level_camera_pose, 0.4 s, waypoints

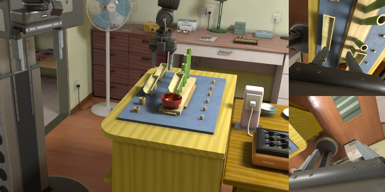R -241 262 851, 0 100 0, -53 0 -85, 110. L 92 482 1524, -1 100 0, 96 1 -28, 59. Base. Camera 629, 1 38 93, 100 -3 0
R440565463500600500447500415110 L523620631499600500596501472059 B500500500

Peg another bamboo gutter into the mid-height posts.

R440566462 L514631641499600500596501472059
